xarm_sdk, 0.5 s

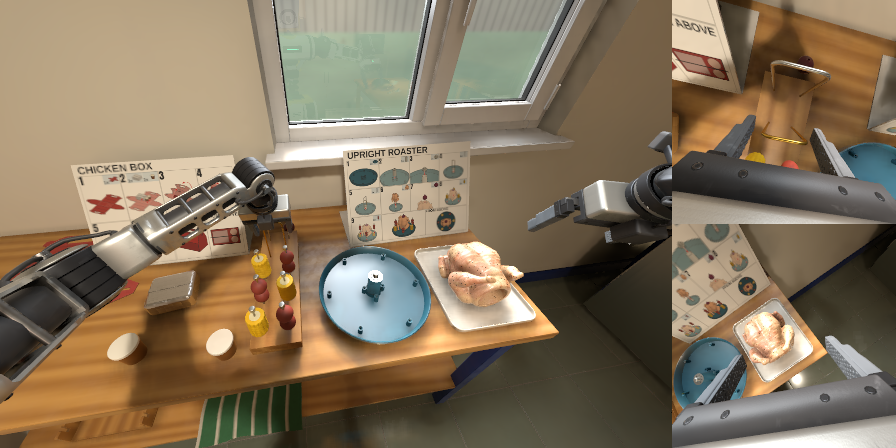R 464 -371 283, 49 -7 -87, -14 -99 0, 110. L 566 227 133, 31 9 -95, 26 -97 0, 76. Base. Head 6 41. Camera 124 9 557, 75 8 -66, 11 -99 0
right.set_servo_cartesian([464.5, -370.9, 282.5, 179.9, -29.9, -7.8])
right.set_gripper_position(850)
left.set_servo_cartesian([565.9, 227.3, 132.5, -179.7, -19.0, 14.7])
left.set_gripper_position(589)
base.move(0.0, 0.0, 0.0)
head.move(6.2, 41.1)

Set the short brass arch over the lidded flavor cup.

right.set_servo_cartesian([464.4, -370.9, 282.6, 179.9, -29.9, -7.8])
left.set_servo_cartesian([566.1, 227.1, 128.1, -179.7, -19.1, 14.7])
left.set_gripper_position(280)
